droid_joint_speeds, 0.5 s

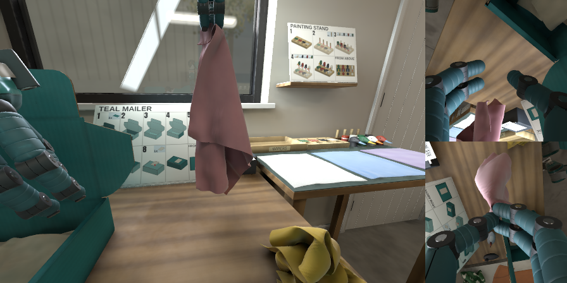R joints 125 65 -72 96 117 -106 -90, 445 -157 402, -1 0 -100, -89 45 1, 0, tips 0 -5 142, 12 4 144, -12 4 144. L joints 94 61 -68 125 -90 71 103, 396 55 182, 6 -32 -94, 95 31 -4, 25, tips 0 22 145, 12 -21 146, -12 -21 146. Torso joints 446. Base. Head -25 15. Camera 190 -39 276, 88 -41 -26, -42 -91 0

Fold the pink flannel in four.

[0.00, 0.00, 0.00, 0.00, 0.00, 0.00, 0.00, 1.00, 0.000, 0.000, 0.000, 0.000, 0.000, 0.000, 0.000, 0.000, 0.000, -0.37, -0.05, 0.10, -0.05, -0.22, -0.60, -0.31, 0.82, 0.000, 0.001, 0.001, 0.000, 0.000, 0.000, 0.000, 0.003, 0.000, 0.000, 0.000, 0.000, 0.000, 0.00, 0.00]
